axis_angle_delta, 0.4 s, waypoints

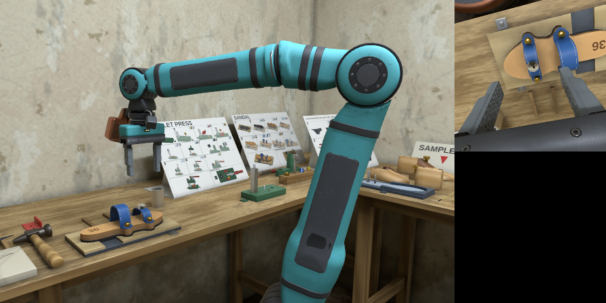R 454 35 177, 0 0 -100, 36 93 0, 68. Camera -189 782 386, 46 -87 -17, -89 -46 0

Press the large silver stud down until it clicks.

position: -0.4 0.2 1.9; rotation: -0.06 0.98 0.19 0.2; gripper: 7.0
